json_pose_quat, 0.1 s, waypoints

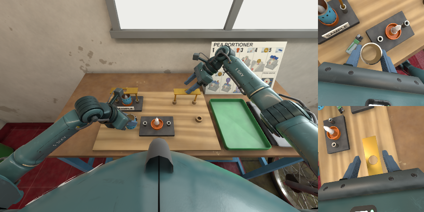R 591 -148 140, 1 58 -81, 100 0 1, 58. L 411 127 109, 40 -35 -85, -67 -74 -1, 48. Base. Head 0 50. Camera 106 0 565, 64 0 -77, 0 -100 0
{"right": {"position": [0.591, -0.148, 0.140], "rotation": [0.213, -0.673, -0.674, -0.217], "gripper": 0.058}, "left": {"position": [0.411, 0.127, 0.109], "rotation": [0.093, 0.897, -0.347, 0.258], "gripper": 0.048}, "base": [0.000, 0.000, 0.000], "head": [0.000, 0.872]}

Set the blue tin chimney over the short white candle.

{"right": {"rotation": [0.214, -0.673, -0.673, -0.220]}, "left": {"position": [0.427, 0.066, 0.140], "rotation": [0.112, 0.869, -0.412, 0.251], "gripper": 0.044}, "base": [0.001, 0.000, 0.001], "head": [-0.002, 0.870]}
